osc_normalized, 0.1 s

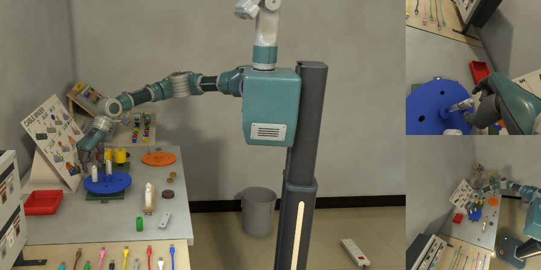R 626 -2 907, 0 1 -100, 48 88 1, 27, tips 14 18 125, 15 76 125, 6 44 74, -10 40 66, -22 40 59. Base. Camera 134 1171 1456, 8 -94 -32, -99 -10 3

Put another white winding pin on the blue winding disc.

[0.002, 0.006, 0.107, 0.000, 0.000, 0.000, 0.43, 0.000, 0.000, 0.000, 0.000, 0.000, 0.000, 0.000, 0.000, 0.000, 0.000, 0.000, 0.000, 0.000, 0.000, 0.000, 0.000, 0.000, 0.000]
